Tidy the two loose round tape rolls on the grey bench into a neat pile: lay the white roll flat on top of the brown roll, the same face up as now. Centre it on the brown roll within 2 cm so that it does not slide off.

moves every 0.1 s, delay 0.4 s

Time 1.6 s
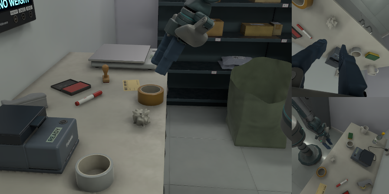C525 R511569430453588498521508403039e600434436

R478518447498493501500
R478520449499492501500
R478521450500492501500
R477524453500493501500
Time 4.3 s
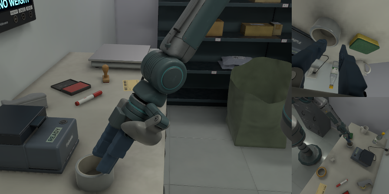C525 R478605371449584481535500406039e570477406

R496507506
R498502504
R501500502500500500500
hold
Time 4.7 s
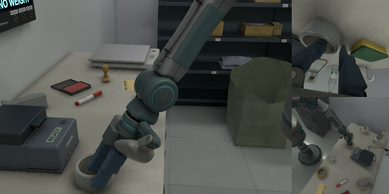C525 R475615370449584481535500406039e567486404

hold
R501498500500500500461
hold
hold
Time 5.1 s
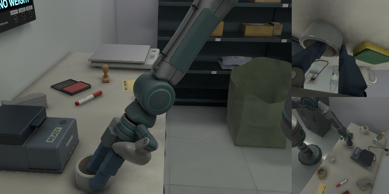C525 R474616371449584481534500406039e566489405

hold
hold
hold
hold
hold
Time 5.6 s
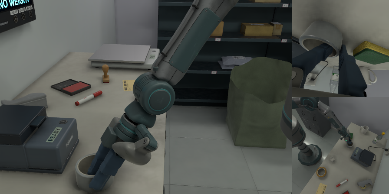C525 R474616371449584481534500406009e566489405

hold
hold
R501497502
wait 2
R502498501
hold
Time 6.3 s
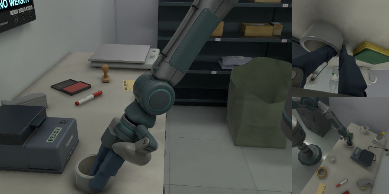C525 R474616371449584481534500406008e566489405

R502497502
R502491505
R504484511500501500500
R507479523500503500500
R510478535500505500500
R512479546500506500500
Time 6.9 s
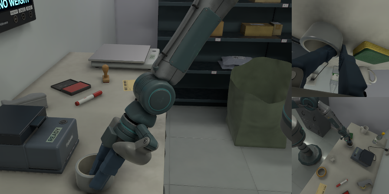C525 R474616372449584481534500406008e566488405

R513481552500506500500
R513483555500507500500
R514485555500507500500
R514486556500508500500
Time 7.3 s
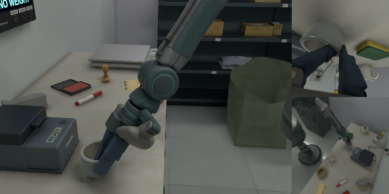C525 R476609380448584483530500405008e568480409

R514487556501508500500
R514487555501509499500
R514487555501509500500
R515488555500509500500
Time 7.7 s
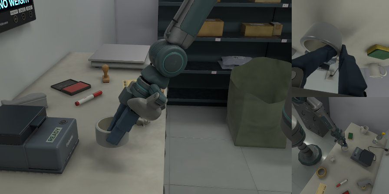C525 R481602401446584488521499402008e570469420

R516490555500509500500
R515489555501509500500
R515490555501510500500
R515490555501510500500
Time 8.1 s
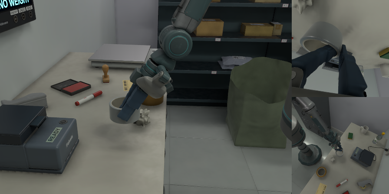C525 R487598423446584495509500400008e573462431

R515491555500510500500
R515491555500510500500
R515494555501510500500
R514501552501510500500
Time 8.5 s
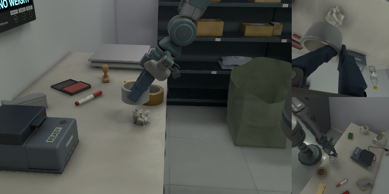C525 R494594449445584503494499400008e577455445

R513507548501509500500
R511513539501507500500
R509516529501505500500
R506516517500504500500
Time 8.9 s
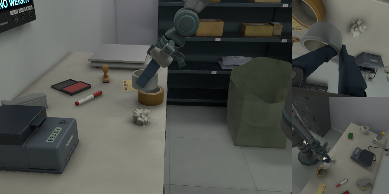C525 R499591469446584509482499402008e580453454

R504512509
R502506503
hold
R502498500501500500500
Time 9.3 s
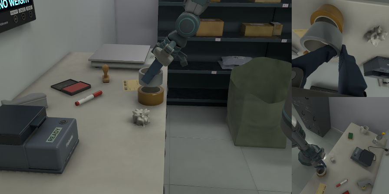C525 R503598486448584515471500404008e579459463

hold
hold
R501499499
R501501499
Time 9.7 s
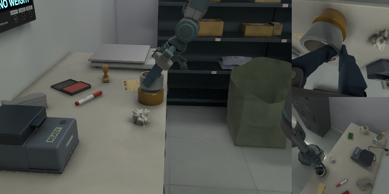C525 R504601488448584516470499405008e578460464

R501502499
R501503500
R501503500
R502504499
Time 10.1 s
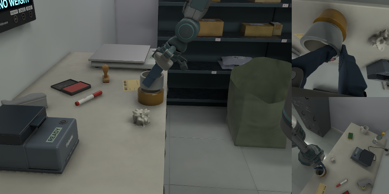C525 R504601487448584516470500405008e578460464

R502503499
R502503500
R501503500
R502498500
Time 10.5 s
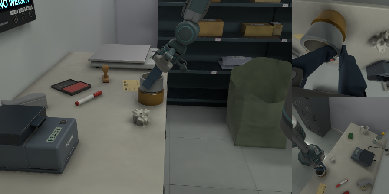C525 R504603487448584516470500405008e576462464

hold
hold
hold
hold
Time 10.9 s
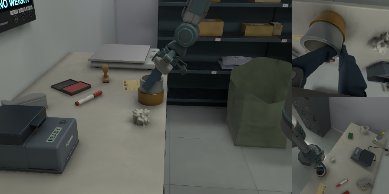C525 R504604487448584517470500405008e576463464

hold
R501498500500500500533
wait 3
R502499500
hold
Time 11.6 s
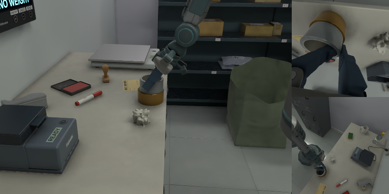C525 R504604487448584516470500405008e576463464

hold
R504494498
R507487494500499500500
R513477491
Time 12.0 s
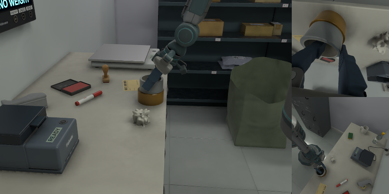C525 R504604487448584516470500405042e576463464

R518467491500499499500
R522461492
R523459493
R520466494
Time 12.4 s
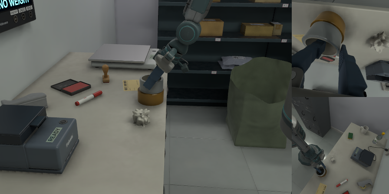C525 R506600485448584516471500404042e579458463

R514475496
R508485498500500499500
R504493499
hold
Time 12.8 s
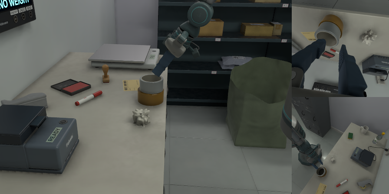C525 R514586482449584516471500404042e587447460

hold
hold
hold
hold
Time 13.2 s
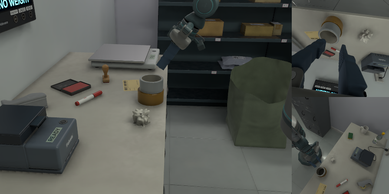C525 R516581481449585516471501404042e593442458

R502499499
hold
hold
hold
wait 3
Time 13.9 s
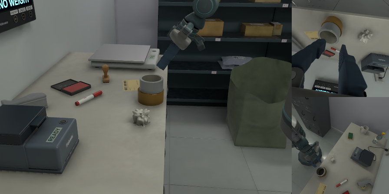C525 R516581481449585516471501404042e593442458

hold
hold
hold
hold
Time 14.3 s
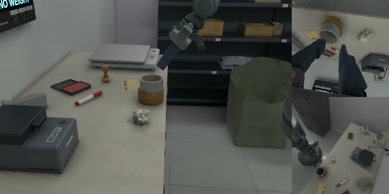C525 R516581481449585516471501404042e593442458

hold
hold
hold
hold
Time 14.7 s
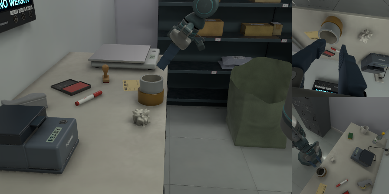C525 R516581481449585516471501404042e593442458

done
